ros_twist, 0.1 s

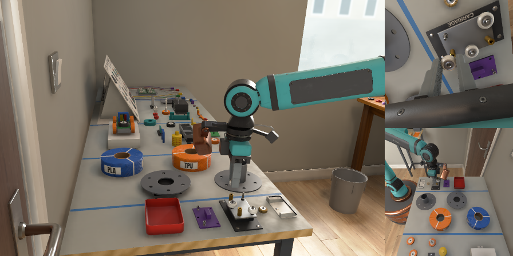R 613 -157 82, 1 0 -100, 5 100 0, 23. Base. Camera 818 615 494, -11 -94 -32, -99 10 4

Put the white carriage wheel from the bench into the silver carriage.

twist: {linear: {x: -0.018, y: 0.001, z: -0.015}, angular: {x: -0.03, y: -0.03, z: 0.07}}
gripper: {position: 0.017}
cmd_vel: {linear: {x: 0.000, y: 0.000}, angular: {z: 0.00}}
